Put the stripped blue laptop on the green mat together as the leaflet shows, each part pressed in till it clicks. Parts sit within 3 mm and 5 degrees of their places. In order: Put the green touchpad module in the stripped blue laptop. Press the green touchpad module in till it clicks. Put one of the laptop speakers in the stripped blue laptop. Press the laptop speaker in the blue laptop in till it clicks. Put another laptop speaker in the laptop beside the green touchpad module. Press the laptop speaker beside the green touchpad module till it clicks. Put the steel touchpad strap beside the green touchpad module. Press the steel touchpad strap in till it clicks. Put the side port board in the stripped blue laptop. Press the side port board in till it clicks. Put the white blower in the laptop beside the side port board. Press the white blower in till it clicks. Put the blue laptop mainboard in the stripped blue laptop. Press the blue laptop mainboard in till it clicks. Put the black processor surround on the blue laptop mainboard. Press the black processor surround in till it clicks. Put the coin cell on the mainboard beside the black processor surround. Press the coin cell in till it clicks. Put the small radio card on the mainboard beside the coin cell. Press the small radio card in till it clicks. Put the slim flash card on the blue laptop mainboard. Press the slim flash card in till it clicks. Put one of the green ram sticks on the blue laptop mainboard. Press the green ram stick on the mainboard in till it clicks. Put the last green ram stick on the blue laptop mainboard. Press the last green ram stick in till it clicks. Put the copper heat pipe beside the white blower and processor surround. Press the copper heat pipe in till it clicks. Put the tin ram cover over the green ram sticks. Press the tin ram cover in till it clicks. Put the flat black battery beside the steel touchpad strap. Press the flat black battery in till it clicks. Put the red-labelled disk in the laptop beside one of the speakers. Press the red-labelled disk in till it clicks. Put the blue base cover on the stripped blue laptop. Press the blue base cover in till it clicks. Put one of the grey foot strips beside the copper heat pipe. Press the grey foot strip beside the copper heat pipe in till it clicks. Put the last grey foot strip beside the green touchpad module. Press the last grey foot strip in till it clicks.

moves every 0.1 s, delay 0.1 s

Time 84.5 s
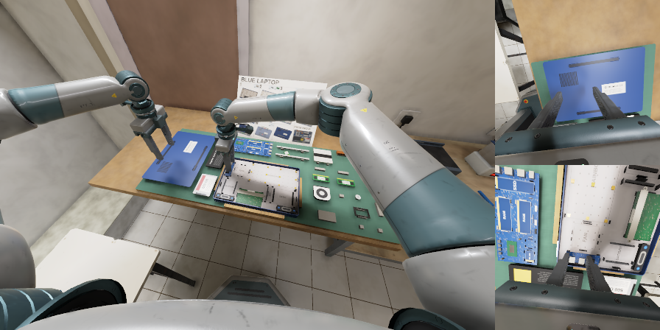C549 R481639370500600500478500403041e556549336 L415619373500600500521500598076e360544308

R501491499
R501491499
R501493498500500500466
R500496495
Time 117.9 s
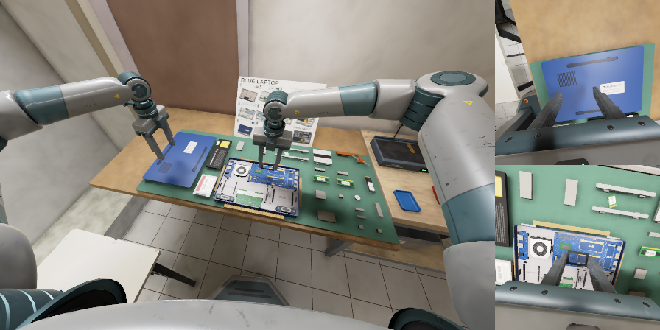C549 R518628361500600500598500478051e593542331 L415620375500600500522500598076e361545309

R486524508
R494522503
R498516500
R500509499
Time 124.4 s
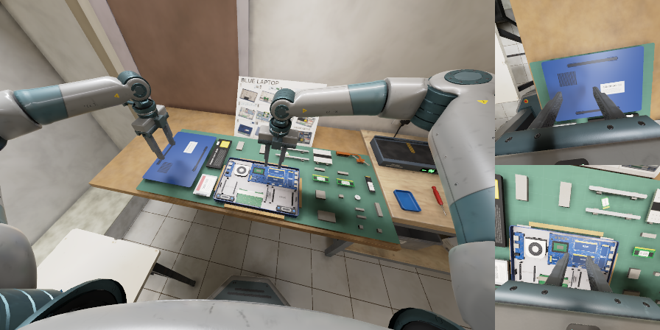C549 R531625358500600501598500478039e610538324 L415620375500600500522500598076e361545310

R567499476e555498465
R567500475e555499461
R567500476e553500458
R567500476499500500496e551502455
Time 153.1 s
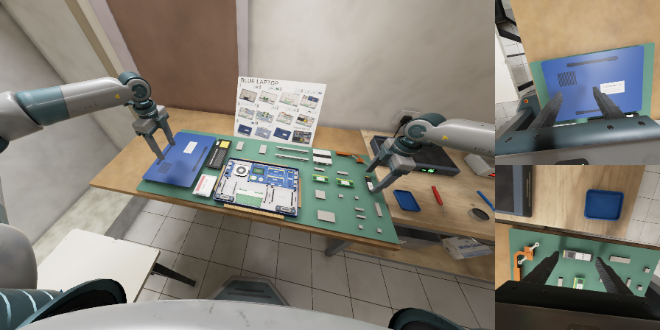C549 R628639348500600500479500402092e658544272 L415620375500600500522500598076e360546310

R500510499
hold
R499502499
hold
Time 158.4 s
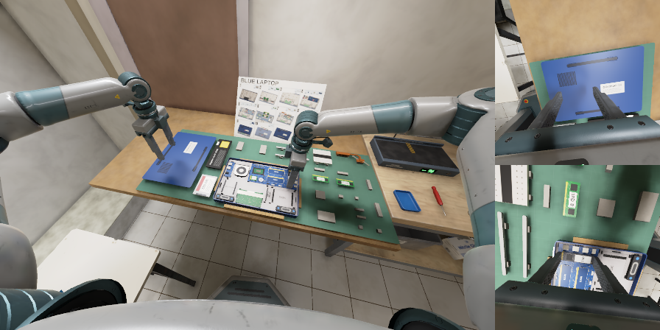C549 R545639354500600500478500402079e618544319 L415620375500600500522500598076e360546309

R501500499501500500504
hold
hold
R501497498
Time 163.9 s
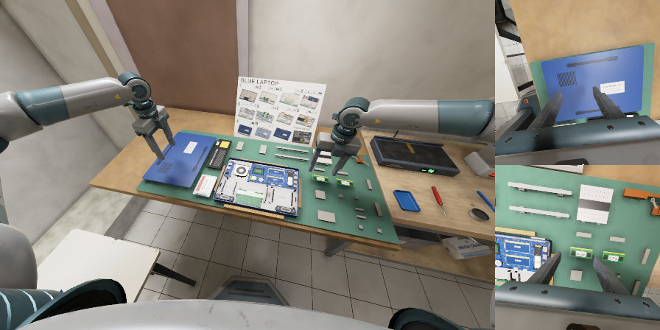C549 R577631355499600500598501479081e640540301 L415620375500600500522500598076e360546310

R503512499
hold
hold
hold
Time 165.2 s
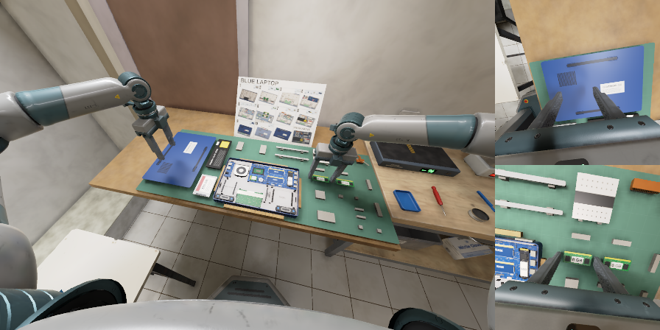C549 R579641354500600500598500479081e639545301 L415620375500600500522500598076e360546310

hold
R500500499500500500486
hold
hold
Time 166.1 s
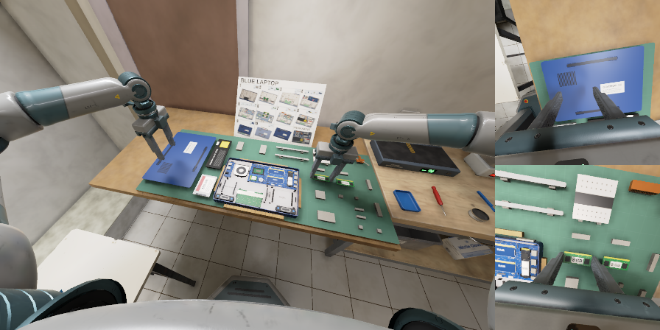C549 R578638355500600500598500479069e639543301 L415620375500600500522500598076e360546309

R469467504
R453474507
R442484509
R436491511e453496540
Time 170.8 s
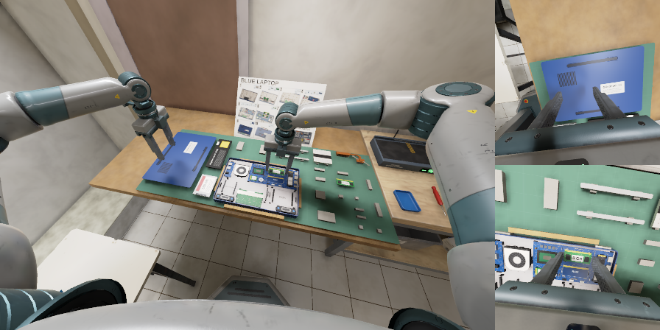C549 R532638363500600500598500478073e605544327 L415620374500600500522500598076e360546309

hold
hold
R501502499
R501506499
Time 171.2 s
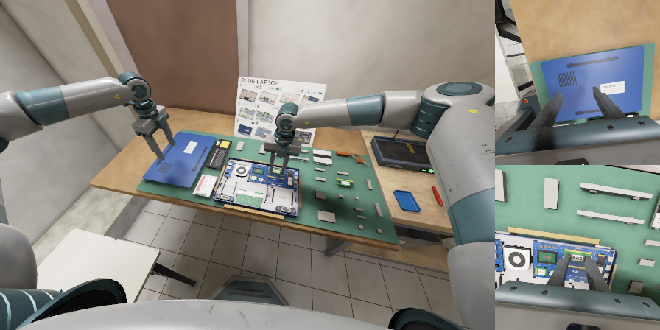C549 R532638362500600501598500478038e605544327 L415620374500600500522500598076e360546309

R501510499
R501512499
R501516499
R501520499
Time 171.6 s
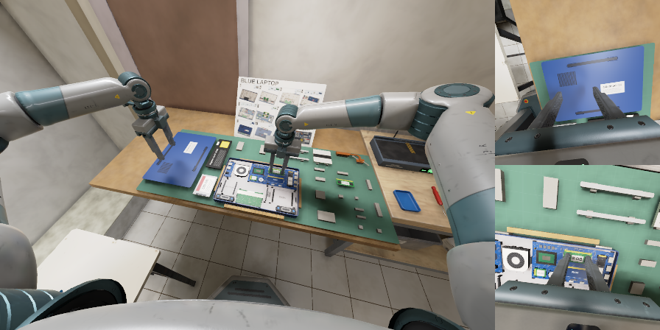C549 R532639363500600501598500478038e605545327 L415620375500600500522500598076e361546310

R501522499
R501522499
hold
hold
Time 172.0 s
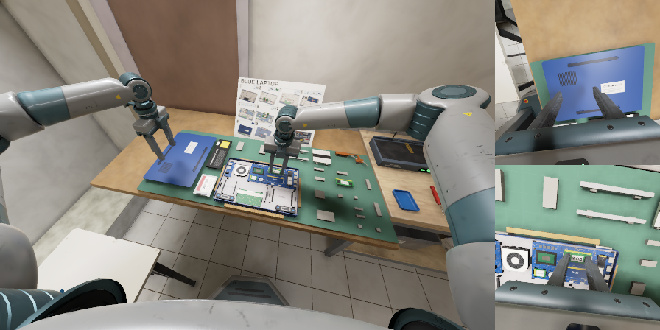C549 R532640364500600501598500478038e604546329 L415620376500600500522500598076e361547312

R501509499e499503500
R502496499e502494499
R507480498e507484496
R515464496
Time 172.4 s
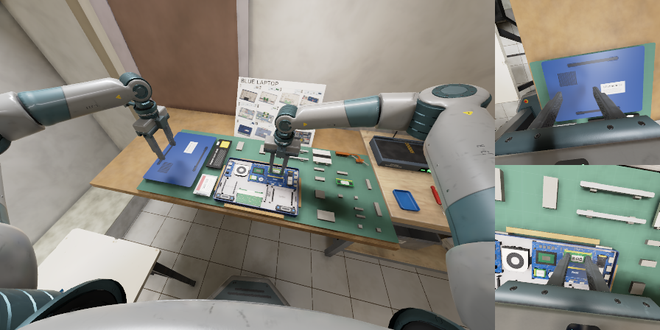C549 R532640363500600500598500478038e605544327 L415621375500600500522500598076e361546310

R532457491
R549463487500499500509
R562477485
R569490485499499500509
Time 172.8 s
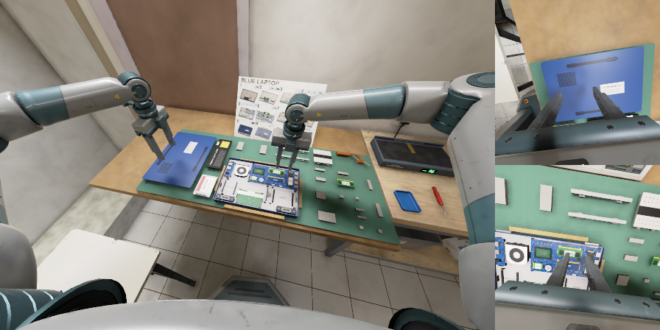C549 R543628360500600501598500478047e618537319 L415620374500600500522500598076e361546309

R570496485e552498461
R571499484500500500509e549498459
R571499484
R571499483500500500508
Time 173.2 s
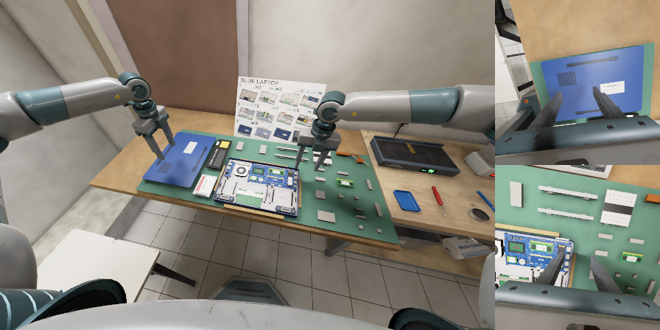C549 R565626356500600500598500479065e634536305 L415620374500600500522500598076e360546309

R570500484
R568501484500500500509
R563504486
R556508487e523506467
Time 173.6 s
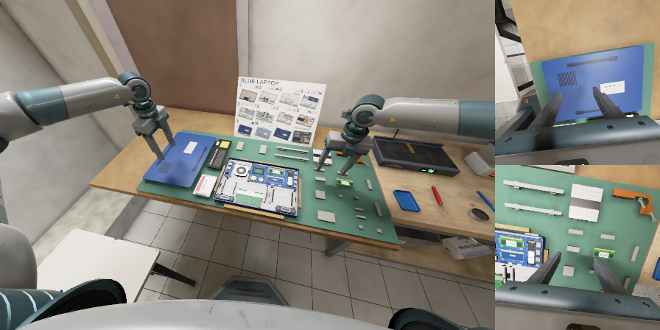C549 R587626351499600501598501479082e648539290 L415620375500600500522500598076e360546310

R544514490
R531519493500500499500
R518521495
R508519497
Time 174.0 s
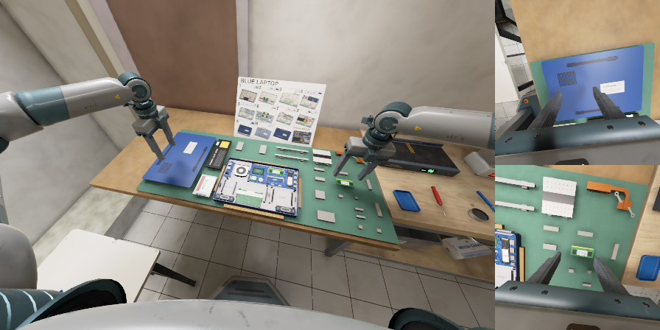C549 R600630349499600500598501479082e652540284 L415620375500600500522500598076e360546310

R503513498
hold
hold
hold
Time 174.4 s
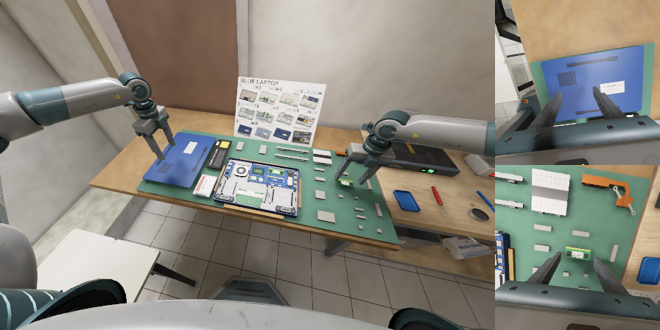C549 R603636348500600500598500479082e653543283 L415620375500600500522500598076e360546310

R499499499
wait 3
R499499500
R498499500
hold
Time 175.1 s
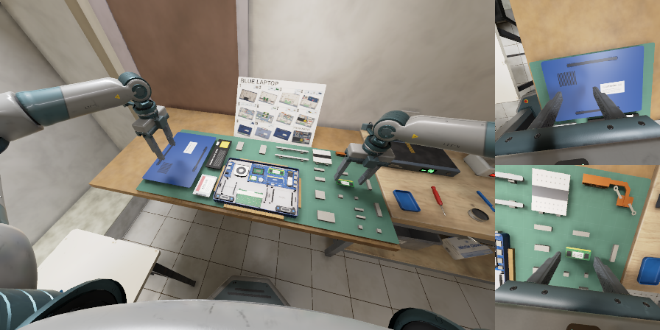C549 R602636348500600500598500479082e653543283 L415620375500600500522500598076e360546310

hold
R500499499
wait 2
R500506499
R500513499
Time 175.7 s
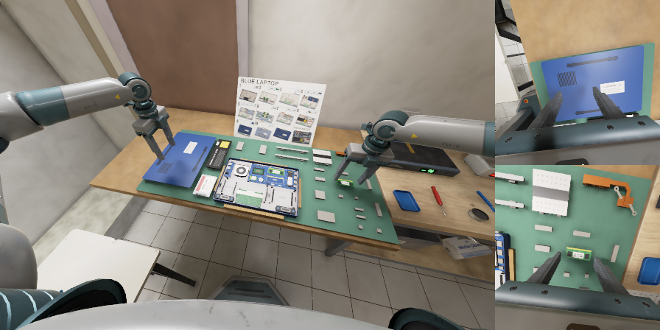C549 R602636348500600500598500479082e652543283 L415620375500600500522500598076e360546310

R500517498
R501515498
R501510498
R500505499
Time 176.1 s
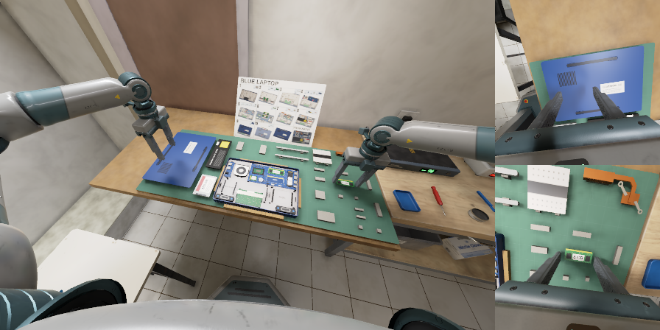C549 R602641348500600500598500479082e652545284 L415620375500600500522500598076e360546310

hold
hold
hold
R500500499500500500485
hold
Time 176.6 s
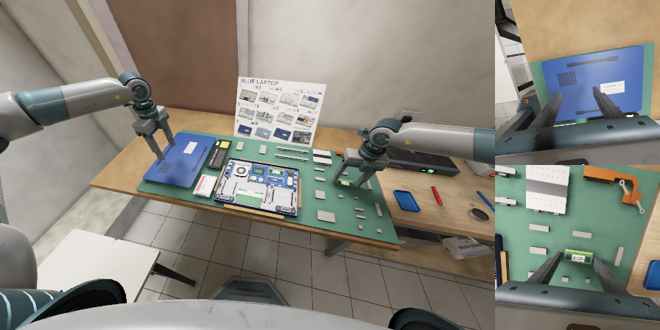C549 R602642348500600500598500479082e652546284 L415620375500600500522500598076e360546310

R500499499
hold
R500493499
R500481499
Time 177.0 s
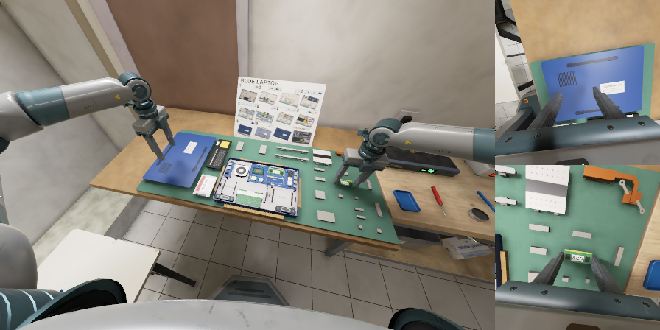C549 R602642348500600500598500479069e652545284 L415620375500600500522500598076e360546310

R494470499
R483462499e495482506
R466464500
R450473501
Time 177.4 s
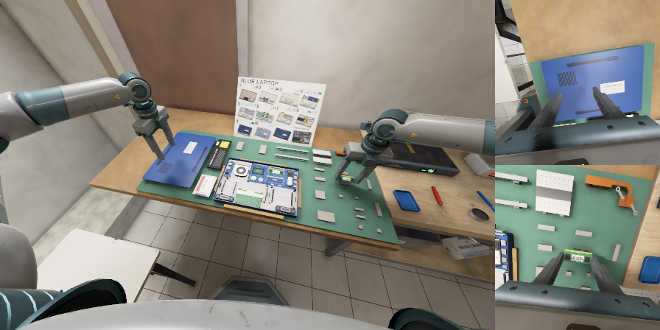C549 R599633348500600501598500479069e652542284 L415620375500600500522500598076e360546310

R438483502
R432492502
R429497501e460494548
R429499501
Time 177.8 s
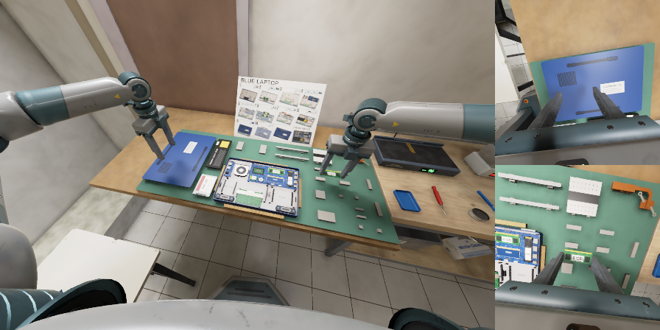C549 R580627349500600500598500479069e645538294 L415620375500600500522500598076e360546310

R428498501
R428499501
R429499501e448498543
R431500501
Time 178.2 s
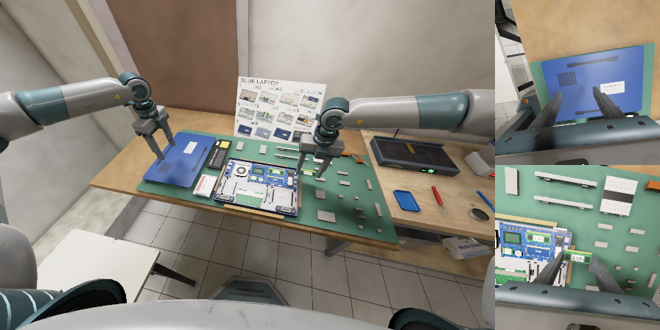C549 R554627350501600500598500479069e627537312 L415620375500600500522500598076e360546310

R435503501
R441507501500501501500
R452513501
R466519500
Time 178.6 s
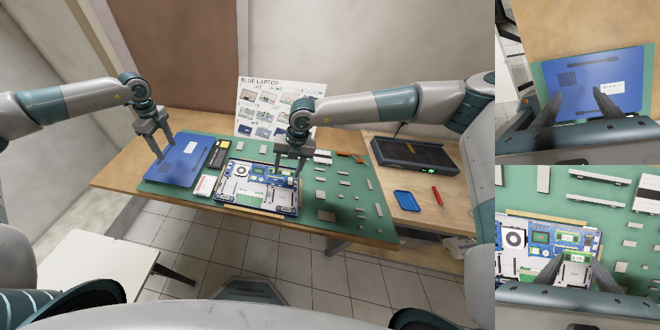C549 R536628350500600500598500478069e615537321 L415620375500600500522500598076e361546309

R480522500
R491522499
R497516499
hold
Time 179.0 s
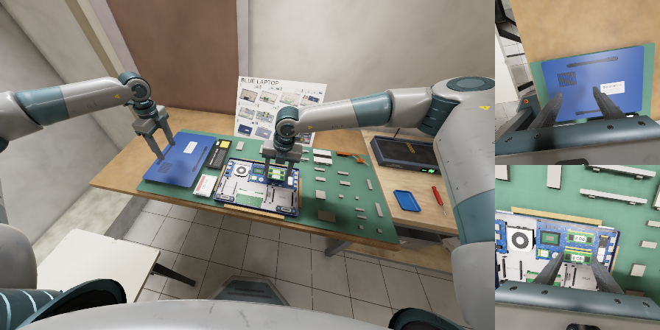C549 R529636351500600500598500478069e606543326 L415620374500600500522500598076e361546309

R500503499
hold
R501500499
hold
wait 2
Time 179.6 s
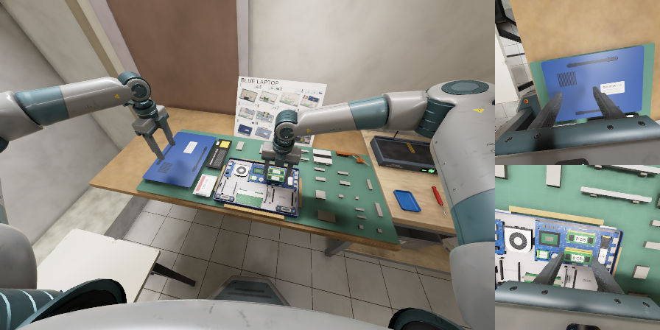C549 R529637351500600500598500478069e606543326 L415620375500600500522500598076e360546309

hold
R502499498
hold
hold
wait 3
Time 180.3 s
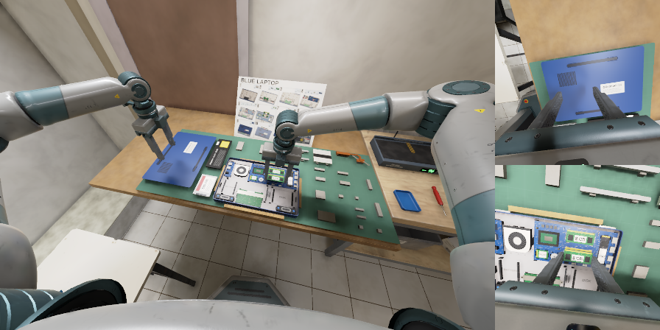C549 R529637351500600500598500478069e607543326 L415620375500600500522500598076e360546309

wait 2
R501502500
R501504501
R501505501
R501505500
R501504499
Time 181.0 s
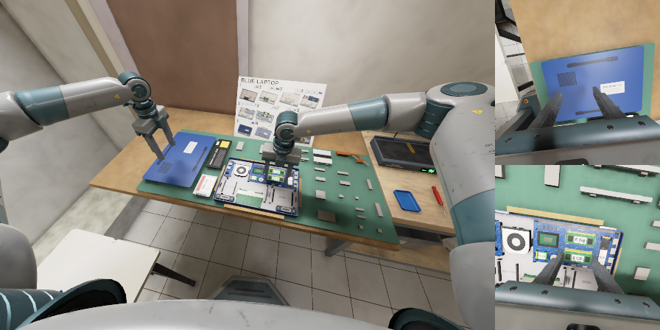C549 R529639351500600500598500478069e606544326 L415620375500600500522500598076e360546309

hold
hold
R501500499500499500505
hold
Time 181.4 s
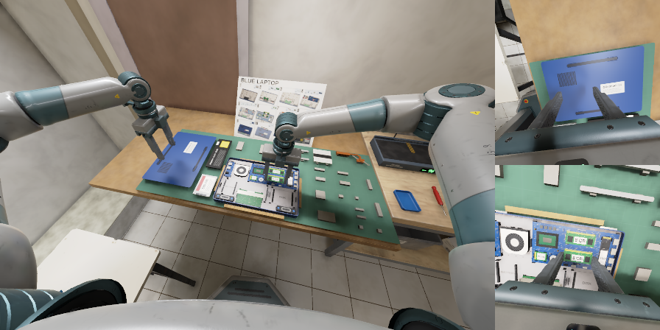C549 R529639351500600500598500478074e606545326 L415620375500600500522500598076e360546309

hold
R501497499
R501494499
R501494500e500494500
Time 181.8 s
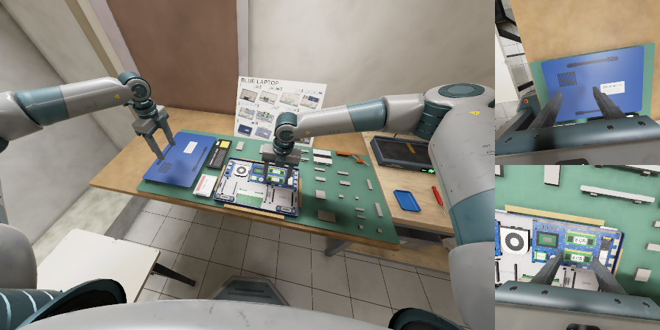C549 R529639351500600500598500479074e606545326 L415620375500600500522500598076e361546309

R501495502
hold
hold
hold
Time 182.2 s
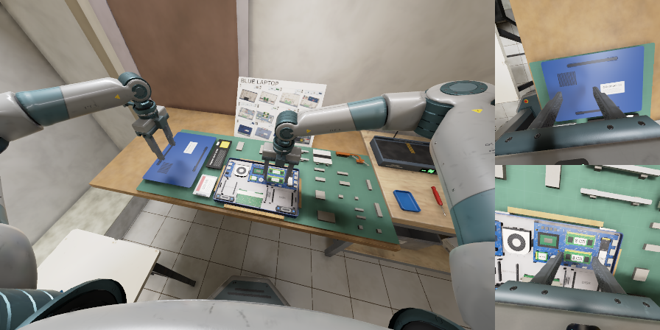C549 R530638352500600500598500479074e606543326 L415620375500600500522500598076e361546309

R502499499500501500464
hold
hold
hold
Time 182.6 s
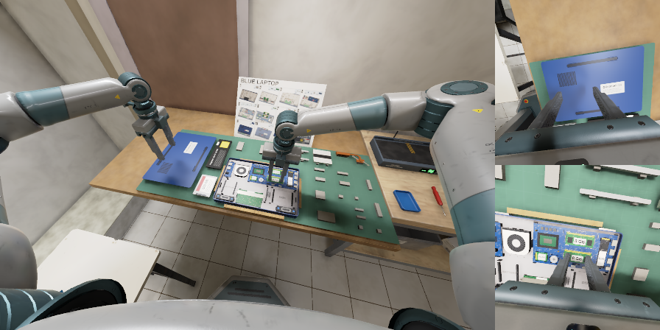C549 R530638352500600500598500478038e606543326 L415620375500600500522500598076e360546309

R500500499
R500503499
R500507499
R501511499
R501513499
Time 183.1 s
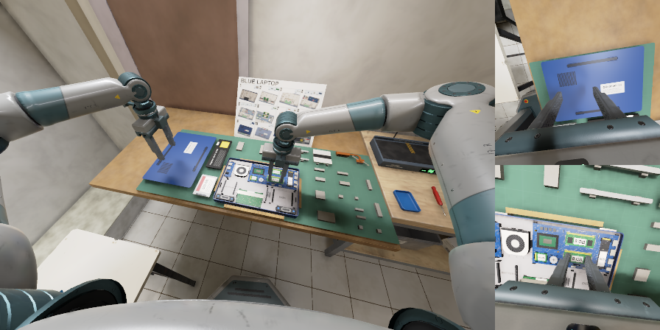C549 R530639352500600500598500478038e606544326 L415620375500600500522500598076e361546309

R501517499
R501520499
R501521499
hold
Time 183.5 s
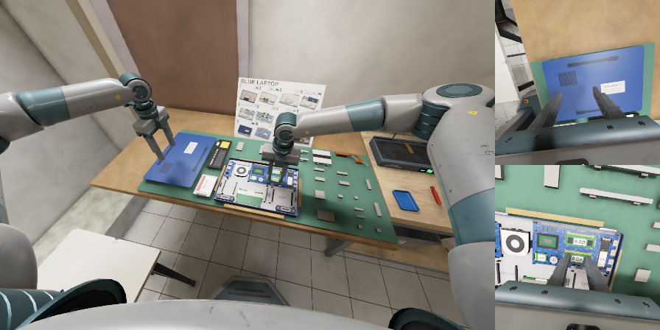C549 R530640353500600501598500478038e606545328 L415620375500600500522500598076e361547311

hold
hold
R501508498
R502496499
R505480500
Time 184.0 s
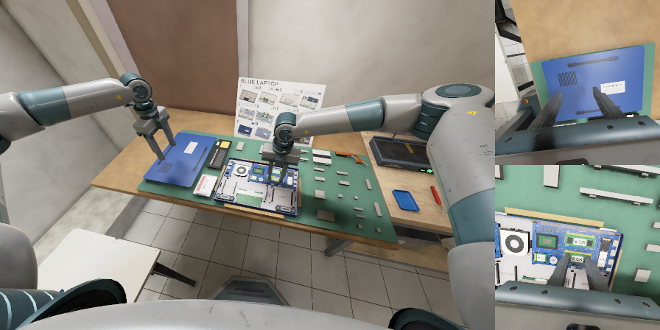C549 R530640353500600500598500478038e606545327 L415621375500600500522500598076e361547311

R511465503
R526457508
R541461514501499500500e529476482
R554475519
